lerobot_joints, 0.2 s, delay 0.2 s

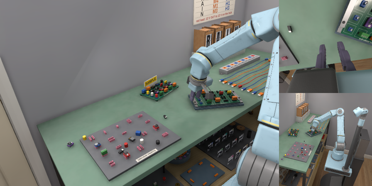R joints 77 30 69 121 -53 46 6, 467 -172 88, 25 -2 -97, -4 -100 1, 26. Torso joints 437. Base. Camera -110 469 577, 75 -47 -47, -57 -82 -8
{"j1.pos": 77.3, "j2.pos": 29.9, "j3.pos": 68.6, "j4.pos": 120.6, "j5.pos": -53.4, "j6.pos": 45.9, "j7.pos": 5.9, "grip.pos": 36, "t1.pos": 436.5, "forward.pos": 0.0, "left.pos": 0.0, "turn_left.pos": 0.0}

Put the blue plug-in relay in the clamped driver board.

{"j1.pos": 62.5, "j2.pos": 31.0, "j3.pos": 70.8, "j4.pos": 120.3, "j5.pos": -54.5, "j6.pos": 55.0, "j7.pos": 1.7, "grip.pos": 36, "t1.pos": 436.9, "forward.pos": 0.0, "left.pos": -0.1, "turn_left.pos": 0.0}
